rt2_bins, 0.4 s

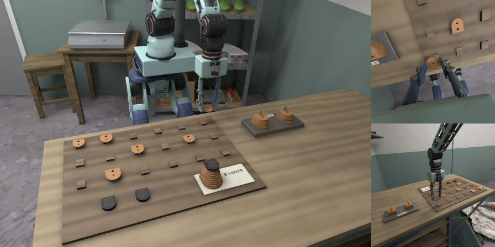R 509 49 913, 1 0 -100, 1 -100 0, 42. Base. Camera 1287 -323 1407, -78 29 -56, 33 94 2

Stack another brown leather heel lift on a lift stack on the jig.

0 145 196 142 128 128 128 192 128 128 128
